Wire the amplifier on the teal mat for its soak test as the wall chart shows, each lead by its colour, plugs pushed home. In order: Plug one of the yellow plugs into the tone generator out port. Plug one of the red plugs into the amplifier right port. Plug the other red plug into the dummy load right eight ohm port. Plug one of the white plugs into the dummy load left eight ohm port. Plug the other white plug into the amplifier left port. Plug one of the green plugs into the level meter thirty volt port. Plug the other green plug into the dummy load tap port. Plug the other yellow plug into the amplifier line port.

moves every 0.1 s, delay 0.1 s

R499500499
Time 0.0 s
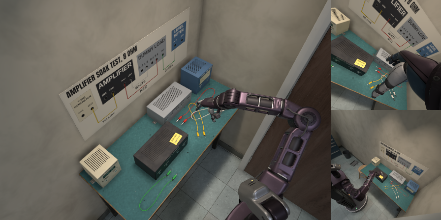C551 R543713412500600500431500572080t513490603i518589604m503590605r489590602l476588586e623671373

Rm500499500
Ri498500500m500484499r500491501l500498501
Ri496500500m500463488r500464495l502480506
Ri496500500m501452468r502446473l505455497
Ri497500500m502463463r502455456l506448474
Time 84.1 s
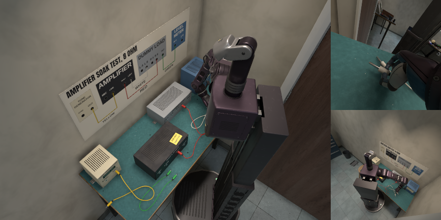C551 R575801496528596504551488415003t515528590i516550592m506538553r492535548l482535543e565699501

hold
hold
hold
R500499499
R500499498500498501500
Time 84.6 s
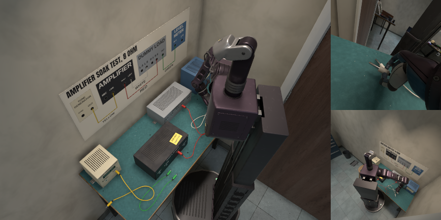C551 R575799497528596503550488414003t515528590i516550592m506538553r492535547l482535542e566699502

R500500496501494501500
R500501494503490502500
R500501493504487503500
R499501492504484504500
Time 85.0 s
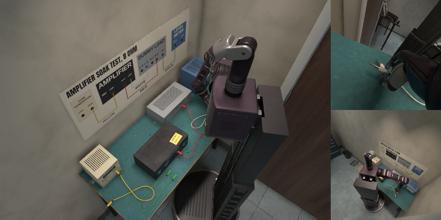C551 R575800495526596508559491420003t515528590i516550592m506538553r492535547l482535542e566698502

R498502491505480504500
R495502490505477505500e495498501
R492503490505475507500e494499501
R489503491504473508500e494501500
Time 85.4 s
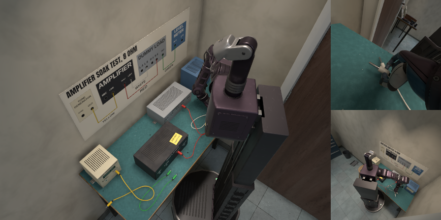C551 R573801492513597522582502443003t515528590i516550592m506538553r492535547l482535542e565696503

R486503490504471509500e495503499
R481503489504469510500e494505498
R474503487503466512500e493508497
R467502484501463514500e491508497
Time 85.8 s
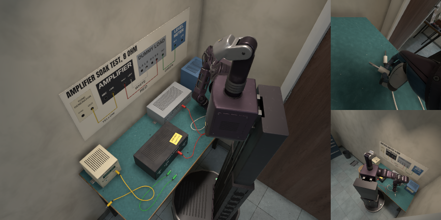C551 R565802488488596527597517483003t515528590i516550592m506538553r492535547l482535542e562698502

R458500478499460515500e488508497
R448497470497456517500e484508496
R437490458494453518500e479507496
R436483451492456517500e476503497
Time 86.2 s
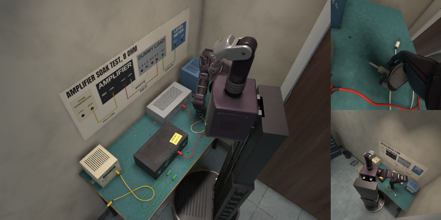C551 R548802479460591510588535531003t515528590i516550592m506538553r492535547l482535542e558701501

R446479453492465513500e476499498
R461479461493475509500e480496499
R473482470494483506500e484496499
R483487479496490503500e489497500
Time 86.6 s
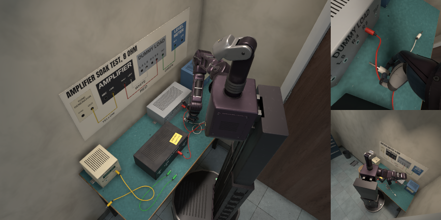C551 R528793460448583479560553560003t515528590i516550592m506538553r492535547l482535542e549701500

R491493488498495502500e494498500
hold
hold
hold
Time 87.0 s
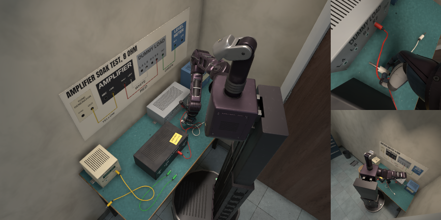C551 R524791456447581473554556563003t515528590i516550592m506538553r492535547l482535542e545701499

R499504500
R498510501
R496515502
R496516503
R497515502
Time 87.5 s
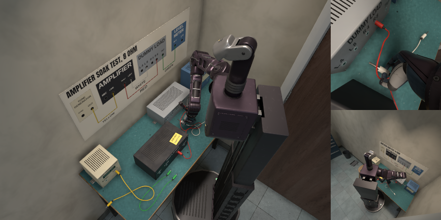C551 R524794457447581474554556563003t515528590i516550592m506538553r492535547l482535542e544702498

R498513502
R498508500
hold
hold
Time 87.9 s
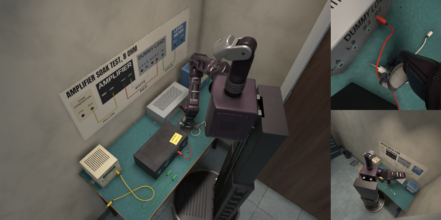C551 R522800458447581474554556563003t515528590i516550592m506538553r492535547l482535542e543705497

hold
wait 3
R498499502499500499500
R496499506
R493499511499501499500
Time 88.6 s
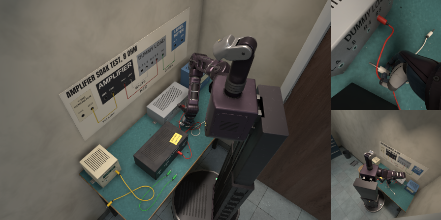C551 R522799458448581473555556562003t515528590i516550592m506538553r492535547l482535542e543704497

R490499514499501499500t503517490r500501500
R488499515499501498500
R488498515499501498500
R491498512499501498500
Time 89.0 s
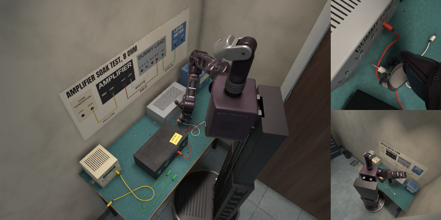C551 R518799464449582472557556561003t515528590i516550592m506538553r492536547l482535542e543701499

R494499509499501499500
R495499506
R494500505
R494500504
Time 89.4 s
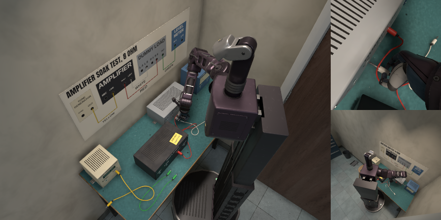C551 R515799468450582472558556559003t515528590i516550592m506538553r492536547l482535542e543698500

R494500503
R494499503
hold
R495500503
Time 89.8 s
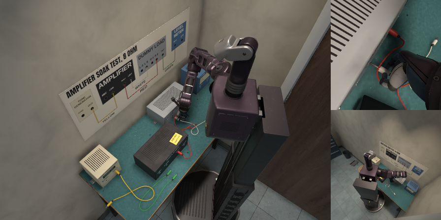C551 R514799469450582472558556559002t514528590i515550592m506538553r492536547l482535542e542698500

Rt503515492i503486491
Rt503516491i503485490
hold
hold
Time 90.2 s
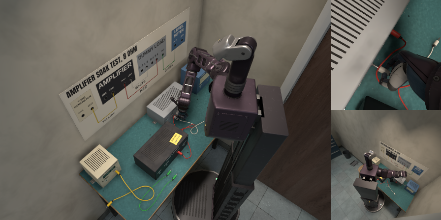C551 R513799469450582472558556559003t515528590i515550592m506538553r492536547l482535542e542698500

R498500501t504518489i504483488
R495500503t504520488i504482487
R493500505
R491500506i504481486
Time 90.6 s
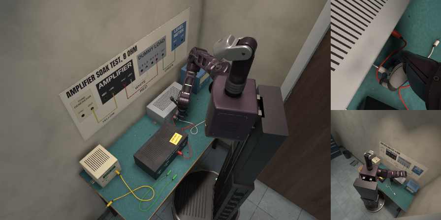C551 R513799470450582472558556559002t514528590i515550592m506538553r492536547l482535542e542697500

R490499507
R489499507i504481486
R488499508
R486499509
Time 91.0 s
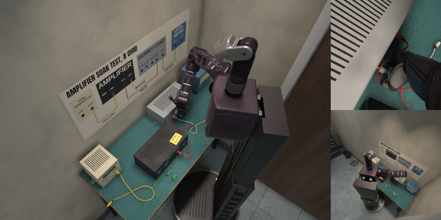C551 R511799472450582472558556559002t512529590i515550592m506538553r492536547l482535542e541697500

R485499509t505521487i505479485
R485499510
R487498508
hold
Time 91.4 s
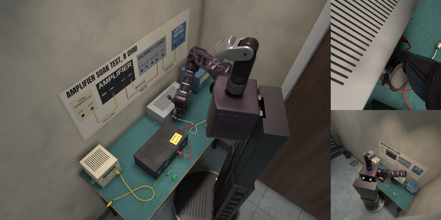C551 R509799473450582472558556559001t510529590i515550593m506538553r492536547l482535542e540697500

hold
hold
R492499503
R491499504
hold
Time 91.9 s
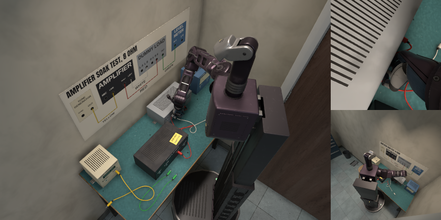C551 R508799474450582472559556559001t510530590i515550593m506538553r492536547l482535542e540696500

hold
hold
R493499503t508518489i505480486l500500501
R494498501t506509495i502489493m500499504r500499503
R496499500t505498500i500501498m500501506r500498507l501498504
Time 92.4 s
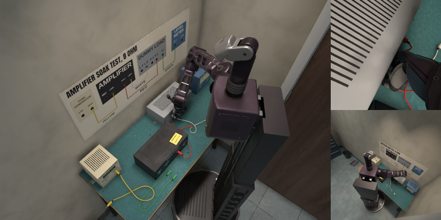C551 R508799474450582472559556559001t510530590i515550593m506537553r492536548l482535543e540696500

R497499499t504493502i500506499m500499508r500499505l501498506
R498499499t504492502i500506499m500499506r500499503
Rt502493501i499506500m500499504r500500502
Rt500497500
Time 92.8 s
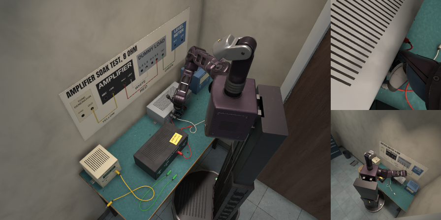C551 R507799474450582472558556559010t514523591i515556591m506536561r492534553l482533548e540696500

R501499498t499500499l500500501
R505500496r500500501
R509500492
R514501488i500499500
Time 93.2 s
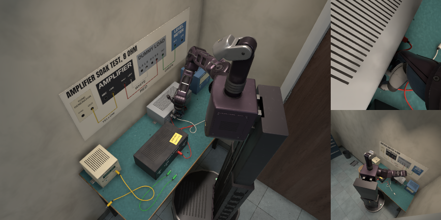C551 R509799473450582472558556559012t514522590i514558592m506536562r492534555l482533550e540697500

R517501485i500498500r500500501
R516501485
R512500488
R507500493
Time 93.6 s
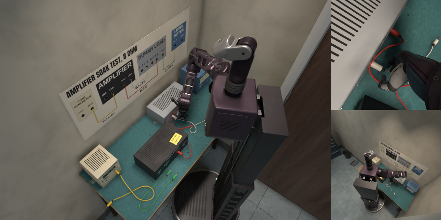C551 R515799468450582472558556559011t514522590i514557592m506536562r492534555l482533550e542698500

hold
hold
hold
Rt501504500i501495500
hold
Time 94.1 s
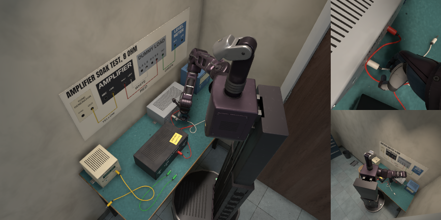C551 R516799467450582472558556559011t514523590i514556592m506536562r492534556l482533550e543699500

Ri501495500
Rt500502500i500495500
Rt500502500i500495500
Rt500497500i501495500
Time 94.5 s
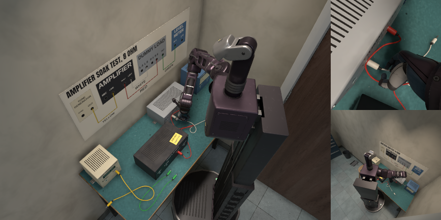C551 R516799467450582472558556559004t515526591i515551592m506536562r492534556l482533550e543699500

Ri501494500
Ri501494499
Ri501494499
Ri501494498
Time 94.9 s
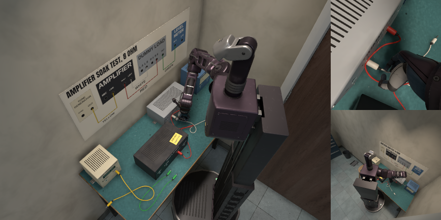C551 R516799467450582472558556559005t515524590i516546593m506536562r492534556l482533550e543699500

Ri501494498
hold
Rt500502499i500497498
Rt500510496i501492494m500500498r500500498l500500499
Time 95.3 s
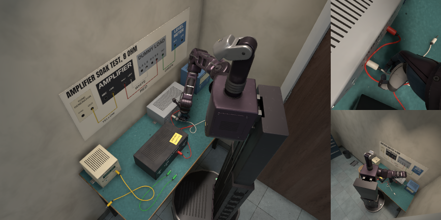C551 R516799467450582472558556559003t515523590i516543592m506536562r492534556l482533550e543699500

Rt500505500i500499499m499500500r500499500l500500501
Rt500504501
Rt500503501m500500501l500500501
Rt500505501i500499500
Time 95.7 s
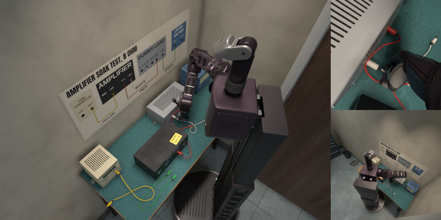C551 R516799467450582472558556559000t514529590i516543592m505536562r492533555l482533550e543699500

Rt500505500
Rt500505500i500499499
Rt501506500
hold
Rt501506499i500498499
Rt502508495i502490494m500500499r500501499l500500499
Rt503515489i504483488m500500497r500500498l500500498
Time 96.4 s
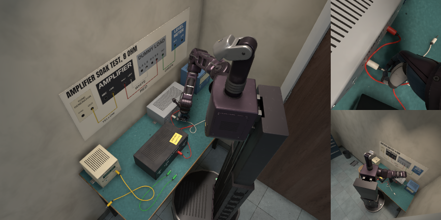C551 R516799467450582472558556559000t514535591i515546593m505536562r492534555l482533550e543699500

Rt505521483i506477481r500500497l501500498
Rm500500497l501500498
Rt505519486i505480484m500500497r500500498l501500498
Rt504518486r500500498
Rm500500497r500500498l500500498
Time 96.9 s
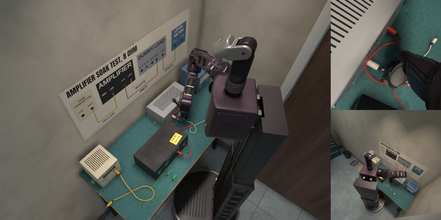C551 R516799467450582472558556559000t514536589i516543591m506537558r492533552l483533547e543699500

R497500500r500500498l500500498
R495500503m500500497r500500498
R492499505r500500498l500500498
R490499507
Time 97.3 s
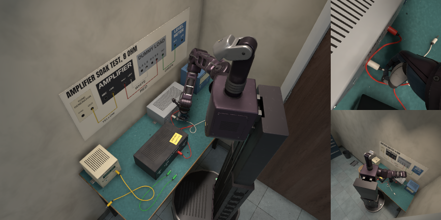C551 R516799467450582472558556559000t514536589i516543591m506537555r492533550l482533545e542699500

R488500508t505518487m500501499r499501498l500501498
R486500509m500501499
R484500511i505482485
R481500513t505514490i504484488r500501500l500501499
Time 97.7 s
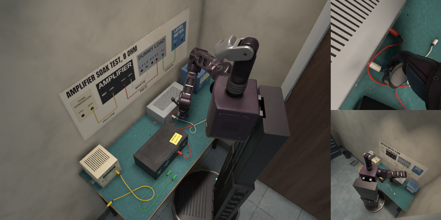C551 R515799469450582471558556559000t512537589i516543591m506537553r492534548l482534543e542698500

R480499513t505511493i503486491r500502500l500501500
R479499513t504508495i502489493m500500501l500500501
Rt504505497i502491495m500500502r500501502
R480500513t503502499i501494497m500499503r500499502l501499502
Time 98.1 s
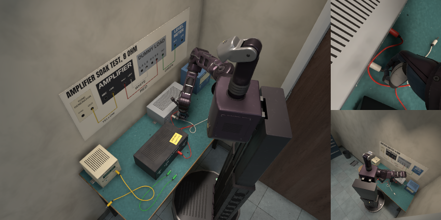C551 R515799469451582471559556559000t512538589i516545592m506538553r492536548l482535544e541698500

Rm500499504r500499503l501499503
Rr500499503
Rm500500503
R481501513t503501499i501493497l500500501
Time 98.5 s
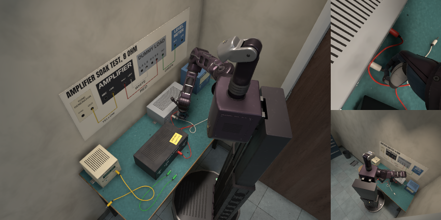C551 R514799469451582471559556559000t512537589i516546592m506536558r492534552l482533547e541698500

R485501510t503498500i500497498m500500502r500500501l500500501
R490501506t503490502i500505500r500500502l500500501
R495501502t502486502i499510500m500500502r500499503l500499502
R499501499t501487502i499510500l500499502
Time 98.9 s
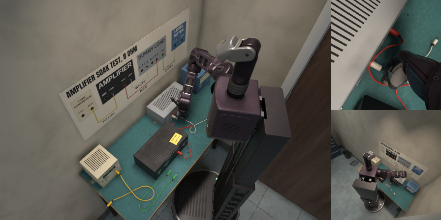C551 R514799469450582472558556559000t514530590i515549591m506536560r492534554l482533548e541698500

R502501498t500492500i499510500m499500502r500500502
Rt500497500i499504500m499500502r500500501l500500501
Ri500501500
Rm500500501
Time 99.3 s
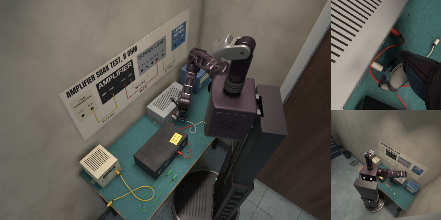C551 R514799468450582472558556559012t514522591i514558591m505536562r492534555l482533550e542699500

Ri500499500
Ri500499500
hold
hold
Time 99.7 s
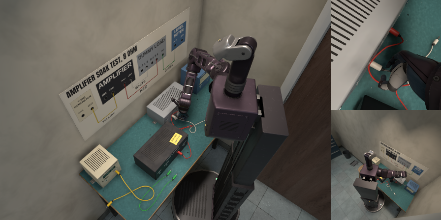C551 R514799468450582472558556559011t514522591i514557591m505536562r492534555l482533550e542699500

hold
R498500501501500501500
R495500503
R492500506502499502500
R490500508502499502500
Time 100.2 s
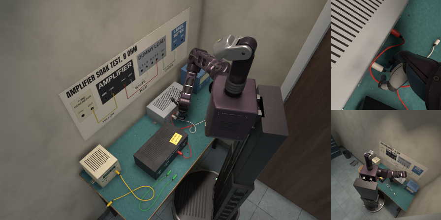C551 R513799470449581473557556560011t514522591i514557591m505536562r492534555l482533550e542698500

R491500507502499502500
R493500505
R496500502501500501500
hold
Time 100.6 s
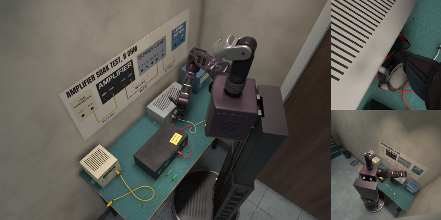C551 R510800472447581474555556562011t514522591i514557591m505536562r492534555l482533550e541698500

hold
hold
Rt500505500i500495500
hold
hold
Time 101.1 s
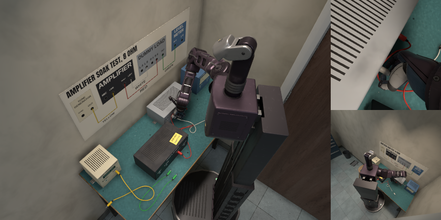C551 R510800472447581474555556562007t514525591i515554592m505536562r492534555l482533550e541698499

Ri501495500
Rt500497499i500495500
Ri500499500
Rt501505497i501495497m500500499r500500499
Rt501512495i502489493m500500497r500500497l501500498
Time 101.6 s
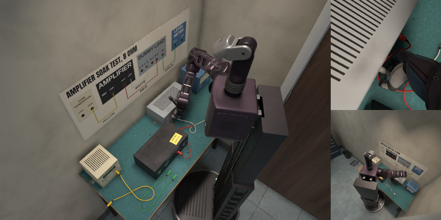C551 R510800472447581474555556562006t514524590i515550592m505536562r492534555l482533550e541698500

Rt502517492i503485490
Rm500500497
Rt502516493i503485491m500500497r500500498l501500498
Rr500500498
